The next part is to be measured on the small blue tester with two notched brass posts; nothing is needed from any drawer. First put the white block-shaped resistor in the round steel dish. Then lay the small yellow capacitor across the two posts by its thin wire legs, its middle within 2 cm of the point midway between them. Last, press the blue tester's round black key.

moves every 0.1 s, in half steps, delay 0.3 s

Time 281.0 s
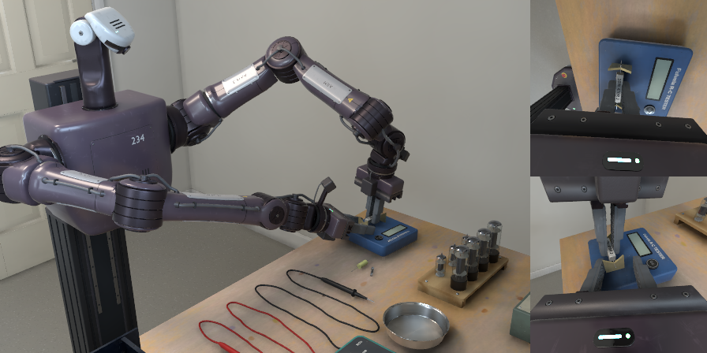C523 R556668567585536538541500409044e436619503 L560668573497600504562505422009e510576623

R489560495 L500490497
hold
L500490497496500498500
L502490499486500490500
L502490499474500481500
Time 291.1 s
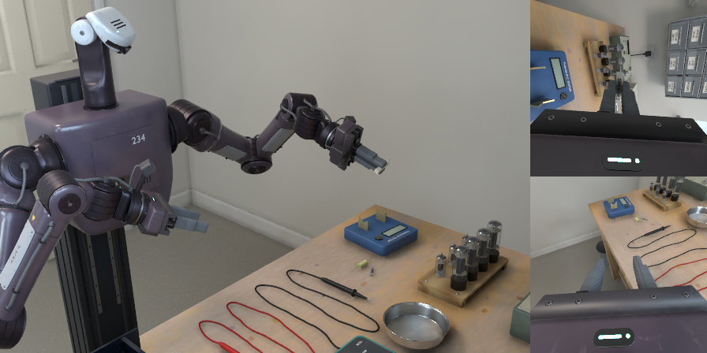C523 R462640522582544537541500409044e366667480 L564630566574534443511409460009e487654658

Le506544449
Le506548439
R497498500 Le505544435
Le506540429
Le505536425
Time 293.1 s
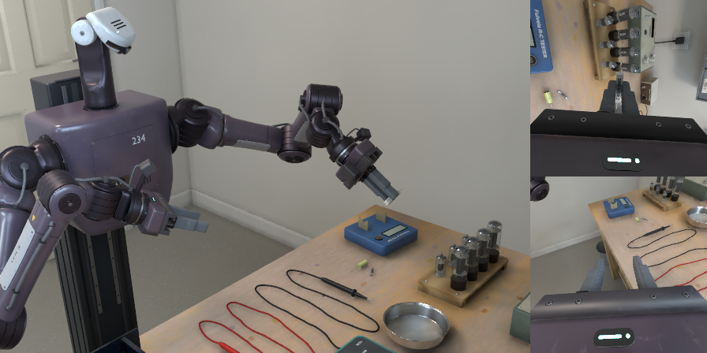C523 R463640522582544537541500409044e366667480 L564637532564561454534423446009e517631627

L494514409514498520500e511430394
L495516403516498518500e497438379
L496520402517498520500e480448372
L495526410514498520500
L493532421512498516500
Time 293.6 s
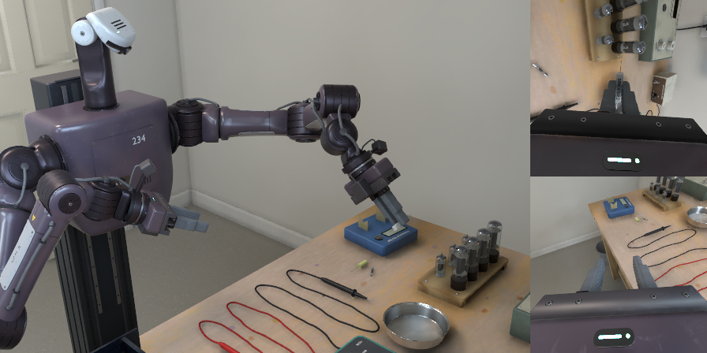C523 R463640522582544537541500409044e367667479 L564641508553577464548438438009e521611602

L494536433510498515500
L495530452507500510500
L496524466505500507500
L497522472502500506500
L496518471501500504500
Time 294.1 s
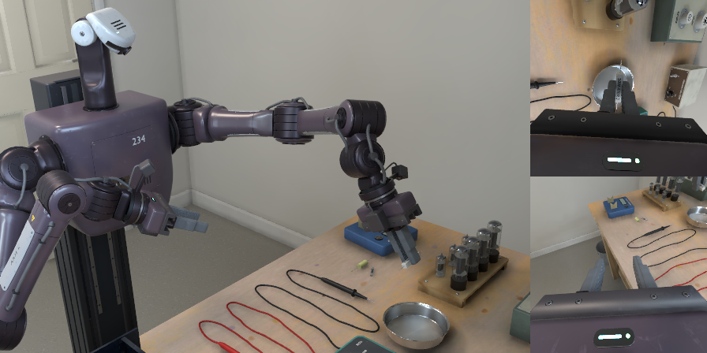C523 R462640522582544537541500409044e367667479 L564649488541587474557453433009e510604573

L498514470e431484421
L497516472e430490430
L495518476502500499500e466506466
L494526485e497518492
L499520496502498503500e506516501
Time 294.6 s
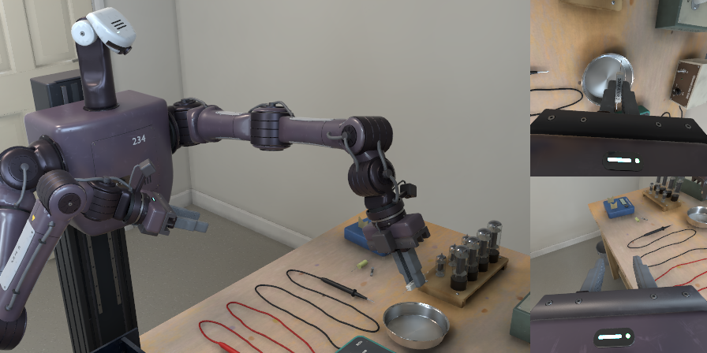C523 R462640522582544537541500409044e366667479 L564654478538589475559456432009e495600556

L500508503
hold
hold
hold
hold
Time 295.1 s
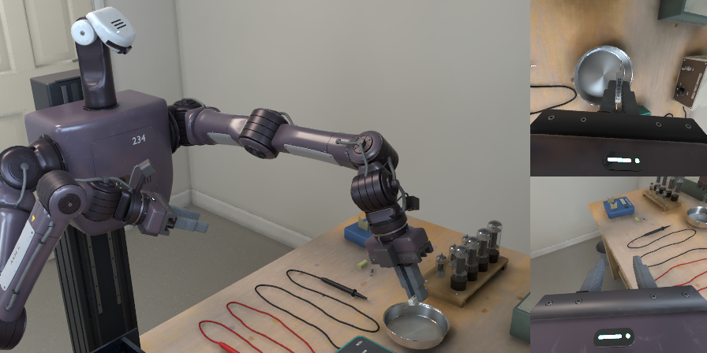C523 R462640522582544537541500409044e366667480 L564658475537590477559458431009e495603555

hold
L494498509
hold
L494500509
L496500508
hold
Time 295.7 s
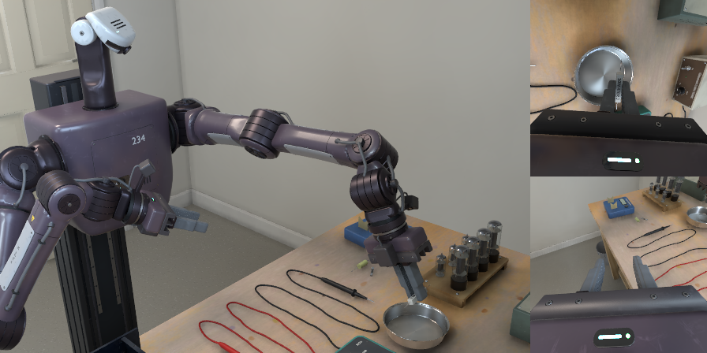C523 R462640522582544537541500409044e366667480 L564658475537590477559458432009e495603555

L496502505
L498520504499500498500e512526506
L497542502496500498500e524552520
L498552504496500498500e524556520
L498550504
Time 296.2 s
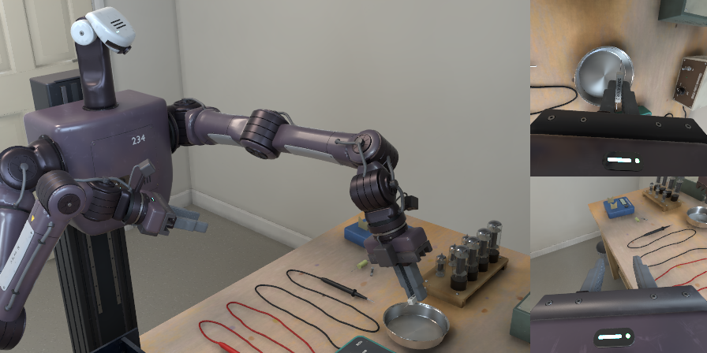C523 R462640522582544537541500409044e366667480 L564660475538590477559457432009e497605556

L496540505498500497500
L495528503
L496516505
L497504502498500501511
L498500504
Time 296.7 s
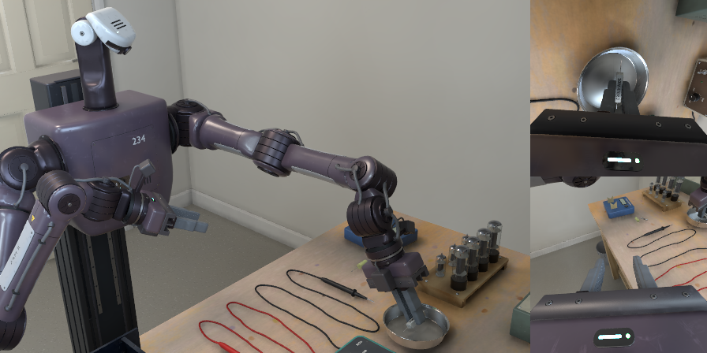C523 R462640522582544537541500409044e366667479 L564672475540588475558455433009e502617561

hold
L496498505
hold
hold
R500494503 L496496505
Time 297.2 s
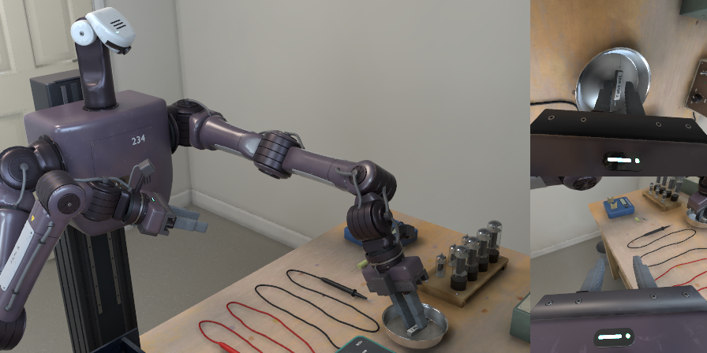C523 R462640522582544537541500409044e366667480 L564673475539588474559454433019e502618561

R500482503e501484502 L496484505e495482493
R498468501e498468504 L496468505e495464493
R498454501e502456499 L496452505e495452493
R498446504e509450491 L496444505e494450492
R500450503e508454494 L498448504e494452492
R498458501e502460499 L498456504e495456493
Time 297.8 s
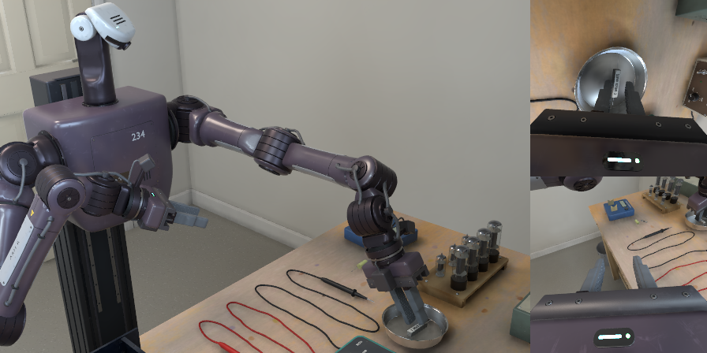C523 R462635522582544537541500409044e367661479 L564668475539588474559455433020e502611561

R498460501e498464501 L495462503e495460493
R500460503e500464503 L495462503e495460493
R500466503e495466506 L496464505e495460493
R500478503e489476513 L496476505e495468496
L496490505e498484494
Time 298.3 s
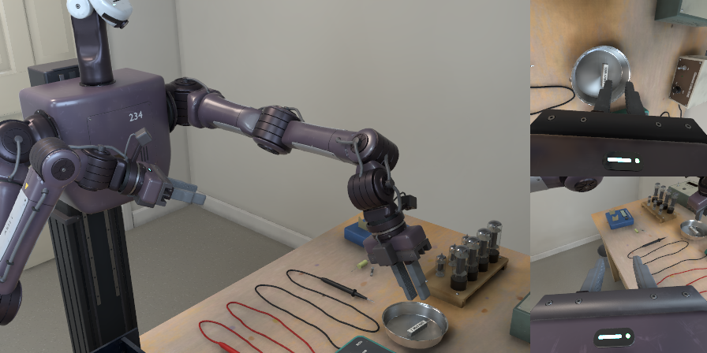C523 R462622522582544537541500409044e368649478 L564656475539588474559455433020e502600561

R498498501 L498498504e495498493
hold
hold
hold
L492492533
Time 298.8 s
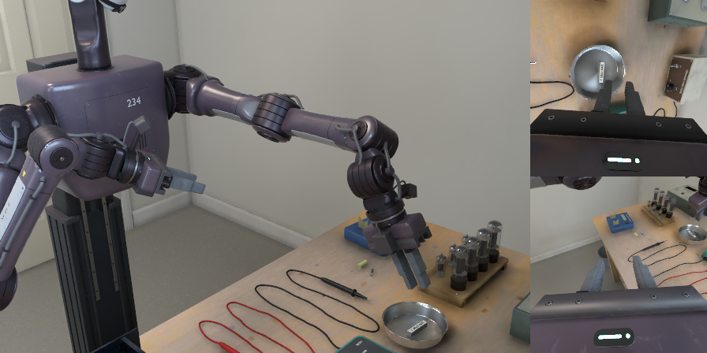C523 R462618522582544537541500409044e366646480 L564652475539588474559455433020e502596561

L484492563501500502500
L481496590506502508500
L477494595510502515506e529504548
L480492566508502511500e523464533
Re500498503 L486496539506500508500e519440526
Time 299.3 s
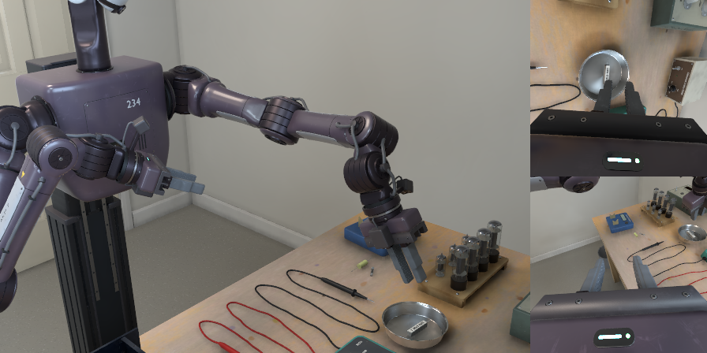C523 R462618522582544537541500409044e366646479 L562651483538589475559456432020e510602572

L491500536506500508500e514452520
Re497500502 L492500533504500509500e505476511
L491500529505500507500e506484508
L491496526503500505500e506478508
R497500502e501500502 L491498529505500507500e504480509
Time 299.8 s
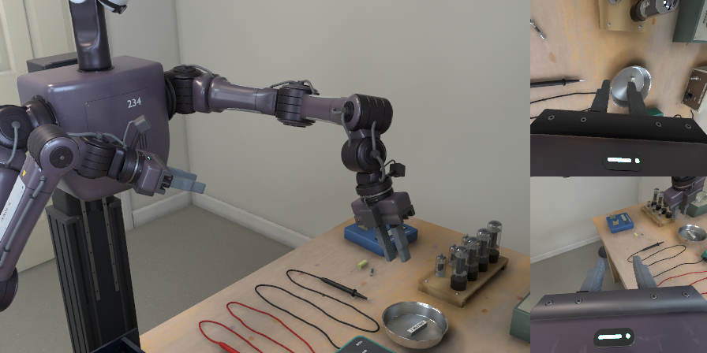C523 R462618522582544537541500409044e367646479 L559651498530593480561465429026e515593581

L491498529505502507506e503478508
L486496549507502510500e507464527
L478494582510502517510e512450551
L474506602513502522500e509454555
L473524603515502521500e508476549
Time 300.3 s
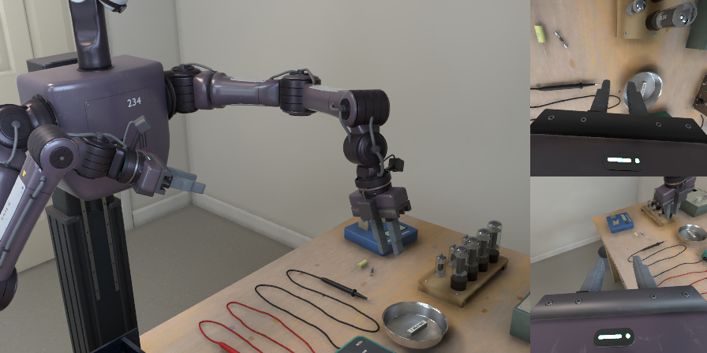C523 R462618522582544537541500409044e366646480 L557651506524596484563472427026e517586588

L475542589515502521500e504488534
L479554571514502520500e500488514
L484554553509500513500e500490510
L487546541505500507500e501496512
L491528526
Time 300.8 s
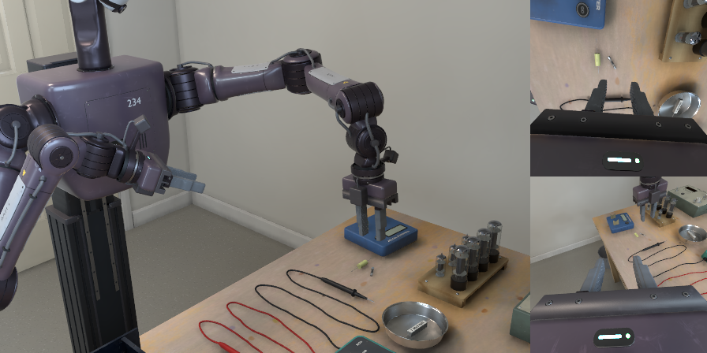C523 R463618522582544537541500409044e366646480 L551657531505600497565494424036e519578601

hold
hold
hold
hold
hold
